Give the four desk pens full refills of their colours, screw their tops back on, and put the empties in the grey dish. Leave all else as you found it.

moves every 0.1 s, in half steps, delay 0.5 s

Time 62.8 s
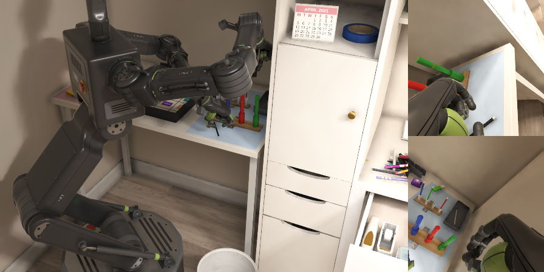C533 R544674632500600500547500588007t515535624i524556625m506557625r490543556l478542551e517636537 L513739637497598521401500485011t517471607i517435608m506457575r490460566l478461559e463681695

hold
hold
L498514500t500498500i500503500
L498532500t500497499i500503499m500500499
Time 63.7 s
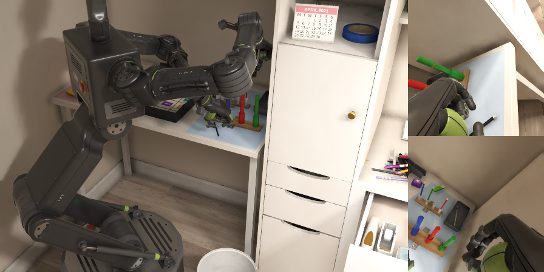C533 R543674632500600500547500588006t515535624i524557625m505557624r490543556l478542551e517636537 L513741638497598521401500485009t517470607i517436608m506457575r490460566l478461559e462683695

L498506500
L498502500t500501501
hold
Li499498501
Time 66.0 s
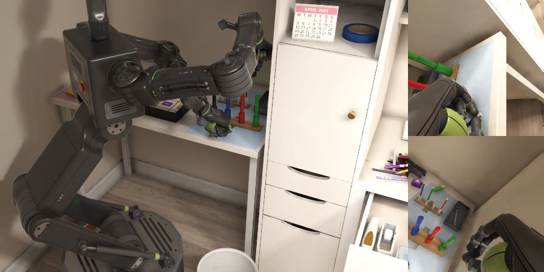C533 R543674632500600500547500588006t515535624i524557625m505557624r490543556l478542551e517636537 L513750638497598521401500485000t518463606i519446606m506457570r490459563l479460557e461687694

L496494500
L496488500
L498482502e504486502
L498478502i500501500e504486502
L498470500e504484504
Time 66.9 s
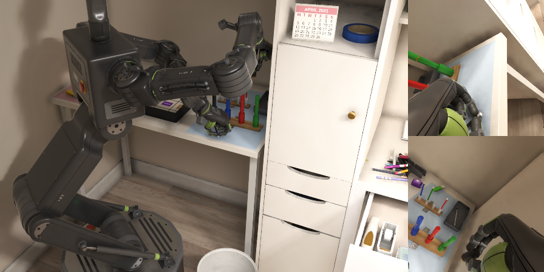C533 R543674632500600500547500588006t515535624i525556625m506557625r490543556l478542551e517635537 L513747638497598521401500485000t518463606i519446607m506457570r490459562l478460556e461685695

hold
hold
hold
L496480500
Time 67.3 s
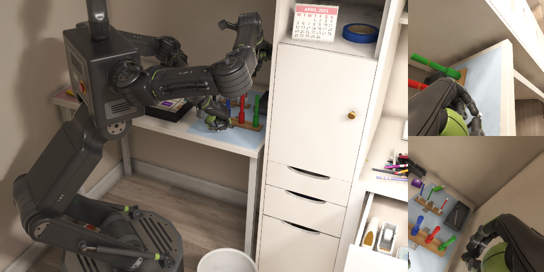C533 R543674632500600500547500588006t515535624i525556625m506557625r490543556l478542551e517635537 L513740638497598521401500485000t518463606i519446607m506457570r490459562l478460556e463681696

L496458500
L498434500
L498420502
L498414502e509452505
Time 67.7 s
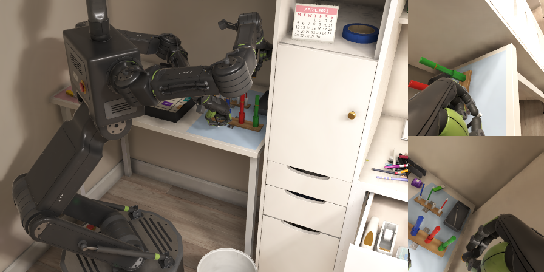C533 R544674632500600500547500588006t515535624i524556625m505557624r490543556l478542551e517635537 L513737638497598521401500485000t518463606i519446607m506457570r490459562l478460556e463680696

L498414502e508450503
L498414500e508452499
L496414498e508454495
L496414500e506432499
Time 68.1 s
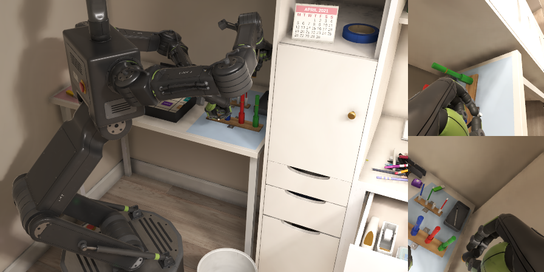C533 R543674632500600500547500588006t515535624i524556625m505557624r490543556l478542551e517635537 L513725638497598521401500485000t518463606i519446607m506457570r490459562l478460556e464675697

L498414500500502502500e500408502
Rt503510498i498493498 L498414502e494400501
L497414506500500500500e488404499
L496422517e483428508
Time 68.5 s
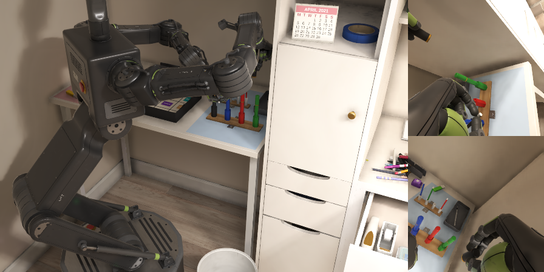C533 R544674632500600500547500588006t515535624i524556625m505557624r490543556l478542551e517635537 L513707638497598521401500485000t518463606i519446607m506457570r490459562l478460556e466664697

L494430523496500498500
Rt501508497m500497499 L495452529480500498500i500502499
Rt501507497m500498499 L495474531461500496500
Rt501507498i499494498 L494490535449500494500
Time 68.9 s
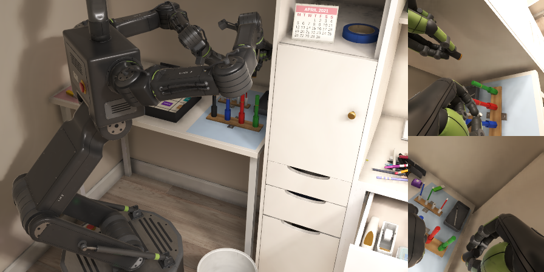C533 R544674632500600500547500588007t515535624i524556625m505557624r490543556l478542551e517635537 L513689638497598521401500485000t518463606i519446607m506457570r490459562l478460556e464644697

Rt502508498 L494496537445500492500e449576584
Rt502510497i499493497m500497499 L493500543445500492500e440588579
Ri498493497 L493502549445500492500
Rt502511497i498492497m500496499 L492504551443500492500
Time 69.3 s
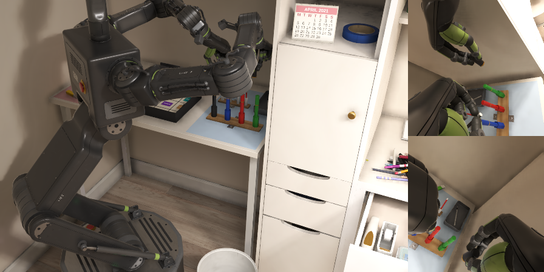C533 R543674632500600500547500588007t515535624i524556625m505557624r490543556l478542551e517635537 L513678643498600506401499485000t518463606i519447607m506457570r490459562l478460556e459642706

L492504551443500492500
L492506555443500492500
L492508557443500492500
Rt502509497i498493498m500497499 L494510555445500494500
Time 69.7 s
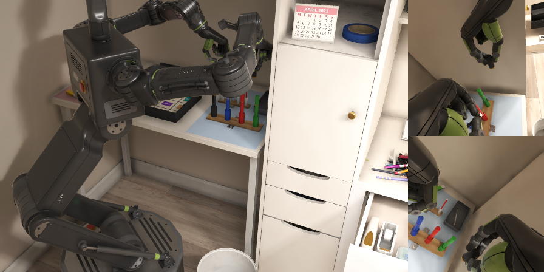C533 R543674632500600500547500588006t515535624i524556625m505557624r490543556l478542551e517636537 L512678651504594466401499485000t518463606i519447607m506457570r490459562l478460556e446659724

Rt501508498i498494498m501498499 L493514547445500494500
L494518539443500492500
Rt501507498i499494498 L496522533447500492500
Rt501506498i499495498m500498499 L496528523465500496500
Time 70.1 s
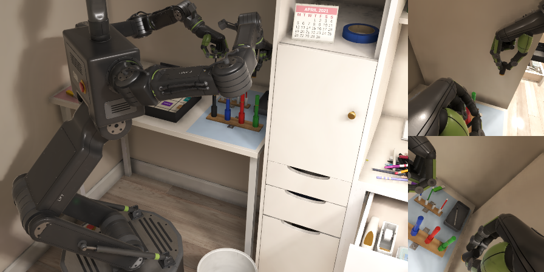C533 R543674632500600500547500588006t515535624i524556625m505557625r490543556l478542551e517636537 L511679661509571430401499486000t518463606i519447607m506457570r490459562l478460556e427677733

Rm500499499r500500501l500500501 L497536512
Rt501506499i499496499r500499501 L498538502498500498500e487516493
Rt502508498m500498499 L498536500
Rt502510497i499494498m500497499 L498522500
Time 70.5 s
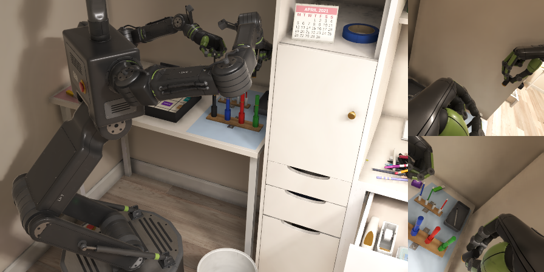C533 R543674632500600500547500588007t515534624i524556625m506557625r490543556l478542551e517636537 L510682669512537408401498486000t518463606i519447607m506457570r490459562l478460556e413692733

Rt502508497r500501499
Rt501506498 L498498498
Ri499495498
Rt501508498i498495498
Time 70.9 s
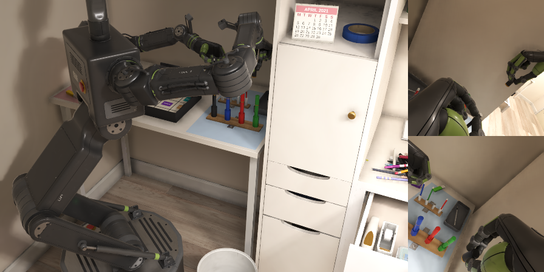C533 R543674632500600500547500588007t515535624i524556626m506557625r490542557l478542552e517635537 L510690670512532406401498486000t518463606i519447607m506457570r490459562l478460556e409697731

Rt502510498i498494498
Rt502510497l501500499
L498498498
Rt501508498
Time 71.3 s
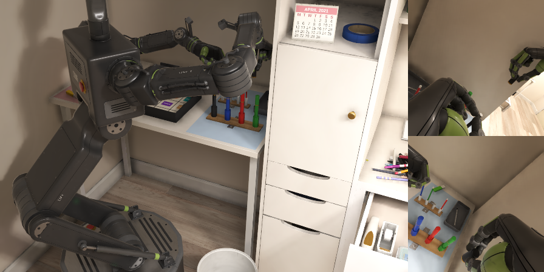C533 R543674632500600500547500588007t515534624i524556625m506557625r490543556l478542552e517635537 L510691670512532406401498486000t518463606i519447607m506457570r490459562l478460556e409698731

Rt501506498i499494498
Rm499498499
Ri499495498l500500501
Rr500500501 L498500498
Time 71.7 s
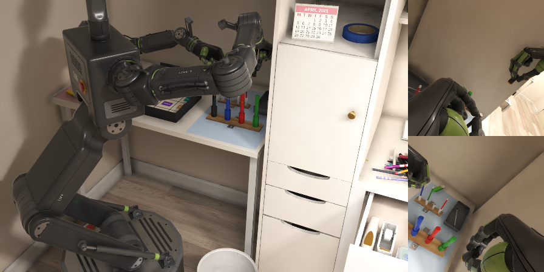C533 R543674632500600500547500588007t515535624i524557626m506557625r490543556l478542551e517635537 L510691670512532406401498486000t518463606i519447607m506457570r490459562l478460556e409698731

Rt502508498i499495498 L498504496
Rt502510497i498494498m500497499r499500500 L498506496
Rt502511497i498493498m500496499 L498508498
Rr500500499l500500499 L498508500
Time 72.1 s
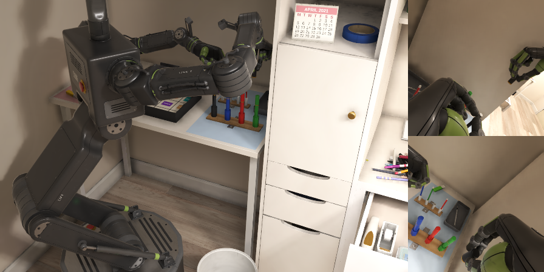C533 R543674632500600500547500588007t515534624i524556626m506557625r490543556l478542551e517635537 L510691670512532406401498486000t518463606i519447607m506457570r490459562l478460556e409698731

Rt502510497
Rt501508498m500497499
Rt501507498i499494497m500498499
Rt501506499i499495498m501499499
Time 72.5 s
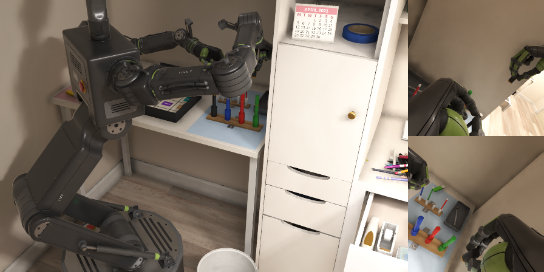C533 R543674632500600500547500588007t515535624i524556626m505557625r489543557l478542552e517635537 L510692670512532406401498486000t518463606i519447607m506457570r490459562l478460556e409698730

Rt501504499i499496499r500500501l501500501
Rt501505499l501500502 L496502500
Rr500499502 L496508500
Rt501504499i499497499l500499502 L496514500
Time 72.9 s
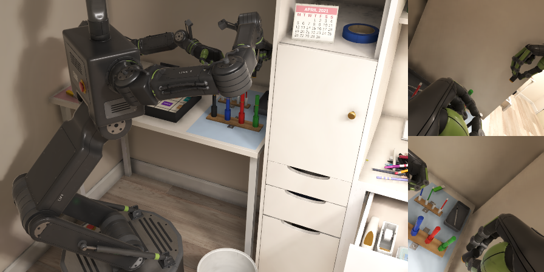C533 R543674632500600500547500588007t515535624i524556626m505557625r490543556l478542551e517635537 L510693670512532406401498486000t518463606i519447607m506457570r490459562l478460556e409699730

Rm500499500r500499502 L498518500
L500524500
Rt501503499r500500502l501500501 L500522498
Ri500498499l501500502 L498510498
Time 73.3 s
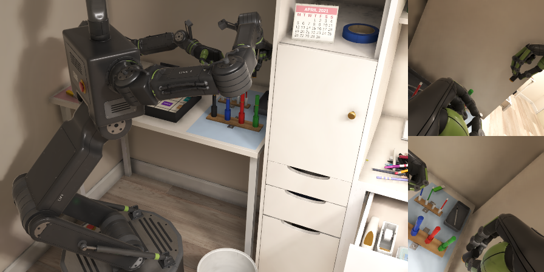C533 R543674632500600500547500588008t515534625i524556626m506557625r490543557l478541552e517635537 L509694670512532406401498486000t518463606i519447607m506457570r490459562l478460556e408699730

Rm500500499r500499502
Rt501504499i499497499m500499500
Rt501505499
Rt501508498i499495498m500497499r500501498l500500499 L498514500
